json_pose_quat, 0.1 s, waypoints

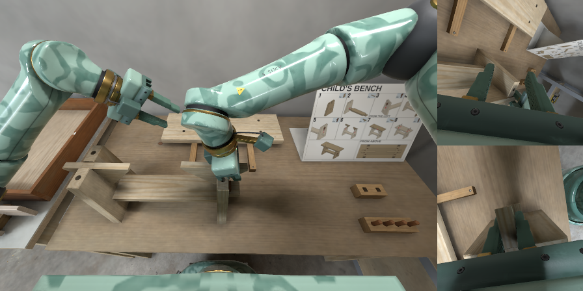R 358 -45 955, -1 -31 -95, -100 3 0, 17. L 473 131 1047, 20 -68 -71, 18 -68 71, 48. Base. Head 0 52. Camera 156 0 1329, 61 0 -79, 0 -100 0
{"right": {"position": [0.358, -0.045, 0.955], "rotation": [0.113, 0.689, -0.708, 0.110], "gripper": 0.017}, "left": {"position": [0.473, 0.131, 1.047], "rotation": [0.380, 0.915, 0.123, 0.056], "gripper": 0.048}, "base": [0.000, 0.000, 0.000], "head": [0.002, 0.908]}

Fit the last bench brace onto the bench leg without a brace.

{"right": {"rotation": [0.112, 0.689, -0.708, 0.108], "gripper": 0.000}, "left": {"position": [0.473, 0.131, 1.046], "rotation": [0.379, 0.915, 0.123, 0.057]}, "head": [0.014, 0.907]}
